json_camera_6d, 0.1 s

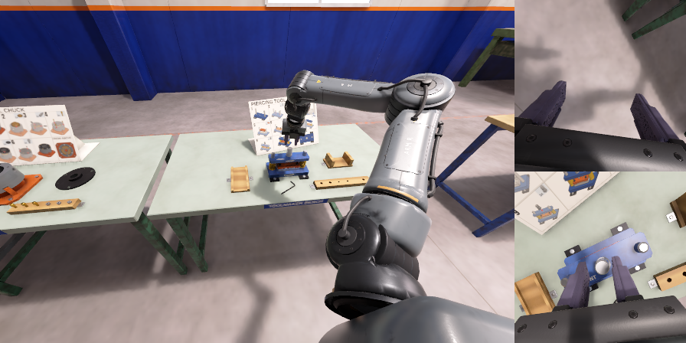R 156 -139 793, 5 44 90, 99 10 -10, 34. L -356 608 465, -15 48 87, 61 -65 46, 94. Base. Head -73 43. Camera 1506, 0 -73 -68
{"right": {"position": [0.156, -0.139, 0.793], "rotation": [0.133, -0.891, 0.434, 0.990, 0.097, -0.104], "gripper": 0.034}, "left": {"position": [-0.356, 0.608, 0.465], "rotation": [-0.780, -0.594, 0.197, 0.608, -0.646, 0.461], "gripper": 0.094}, "base": [0.000, 0.000, 0.000], "head": [-1.278, 0.752]}

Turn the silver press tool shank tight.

{"right": {"position": [0.155, -0.138, 0.793], "rotation": [0.138, -0.815, 0.562, 0.990, 0.094, -0.106], "gripper": 0.034}, "left": {"position": [-0.356, 0.608, 0.465], "rotation": [-0.780, -0.594, 0.198, 0.608, -0.646, 0.461], "gripper": 0.094}, "base": [0.000, 0.000, 0.000], "head": [-1.276, 0.752]}
